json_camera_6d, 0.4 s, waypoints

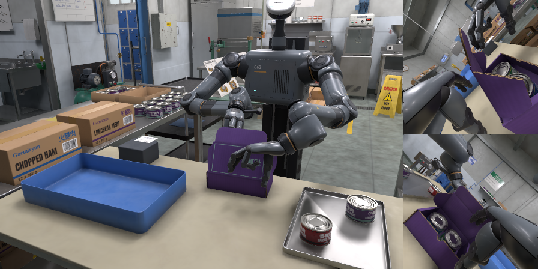R 111 27 1116, -21 97 -13, -13 -16 -98, 92, tips 16 -6 124, 28 99 125, 6 105 123, -13 40 66. L 140 122 951, -39 90 18, 89 42 -17, 90, tips 17 6 123, 28 -100 125, 6 -100 125, -13 -40 67. Base. Camera 1371, -2 -95 -32
{"right": {"position": [0.111, 0.027, 1.116], "rotation": [0.968, 0.193, -0.161, -0.130, -0.163, -0.978], "gripper": 0.092, "thumb": [0.016, -0.006, 0.124], "index": [0.028, 0.099, 0.125], "middle": [0.006, 0.105, 0.123], "ring": [-0.013, 0.040, 0.066]}, "left": {"position": [0.140, 0.122, 0.951], "rotation": [0.231, -0.099, 0.968, 0.893, 0.416, -0.170], "gripper": 0.090, "thumb": [0.017, 0.006, 0.123], "index": [0.028, -0.100, 0.125], "middle": [0.006, -0.100, 0.125], "ring": [-0.013, -0.040, 0.067]}, "base": [0.000, 0.000, 0.000]}

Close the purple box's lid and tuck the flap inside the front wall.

{"right": {"position": [0.030, 0.007, 1.120], "rotation": [0.992, 0.045, 0.117, 0.125, -0.343, -0.931], "gripper": 0.090, "thumb": [0.016, -0.006, 0.124], "index": [0.029, 0.099, 0.125], "middle": [0.006, 0.100, 0.125], "ring": [-0.013, 0.040, 0.066]}, "left": {"position": [0.179, 0.084, 0.938], "rotation": [0.033, -0.138, 0.990, 0.770, 0.635, 0.063], "gripper": 0.090, "thumb": [0.017, 0.006, 0.123], "index": [0.029, -0.099, 0.124], "middle": [0.006, -0.100, 0.125], "ring": [-0.013, -0.040, 0.066]}, "base": [0.000, 0.000, -0.001]}
